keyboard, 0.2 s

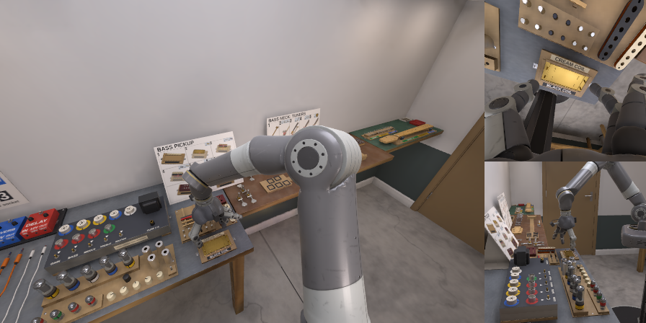R -119 670 448, 7 100 -5, 72 -2 69, 97, tips 0 -62 176, 30 121 160, 0 58 178, -30 124 157. Base. Camera 746, 0 58 81, 100 0 0

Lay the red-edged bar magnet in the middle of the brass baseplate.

> a14 r4 w13 k1 q16 x15 thumb 0 4 0 middle 0 -7 -2
